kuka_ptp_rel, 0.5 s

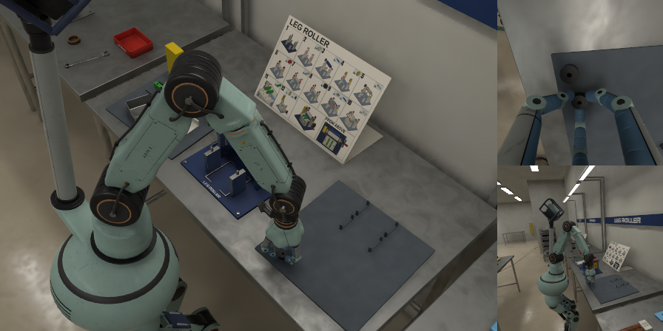R joints 46 19 126 13 29 -26, 251 -278 885, 1 -1 -100, 86 -51 1, 20, tips 0 -18 146, 15 9 146, -16 9 146. Torso joints 257. Base. Camera -294 -781 2076, 43 50 -75, 76 -65 0

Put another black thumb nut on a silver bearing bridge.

PTP_REL {A1 -1.99, A2 -7.07, A3 -0.10, A4 -3.20, A5 6.65, A6 -8.21}
GRIP(5.5)
